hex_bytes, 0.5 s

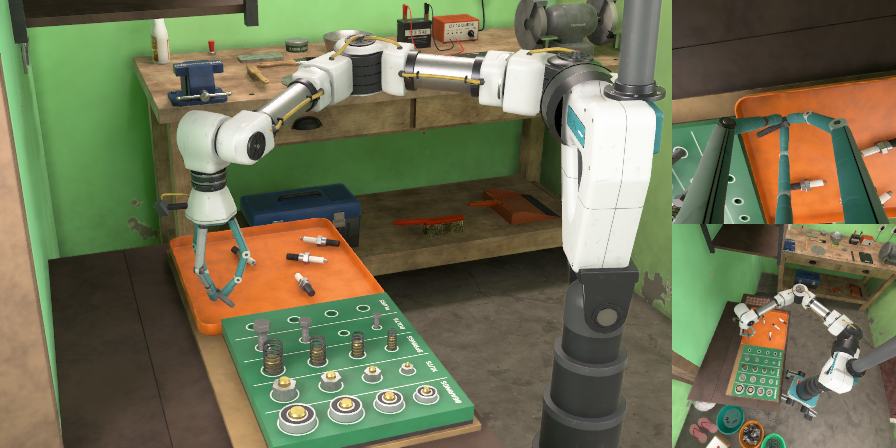R -215 772 1407, 0 100 0, 33 0 94, 8, tips 0 -9 199, 9 5 199, -9 6 199. Base. Camera 825, 0 41 91, 100 1 0

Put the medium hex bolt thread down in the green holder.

7AB7EF7B48EB7C767FFFF800800800800800800800800800800800800
